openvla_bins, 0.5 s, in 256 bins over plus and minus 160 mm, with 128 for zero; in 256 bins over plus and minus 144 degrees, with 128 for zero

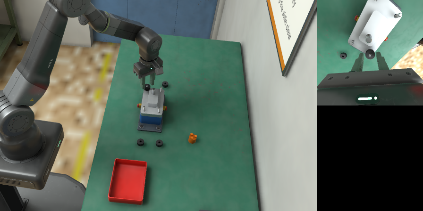R -47 -90 1492, -6 66 75, -83 38 -40, 34. Base. Camera 1175, 6 -66 -75

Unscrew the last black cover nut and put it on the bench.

127 132 132 125 159 163 79 128 128 128
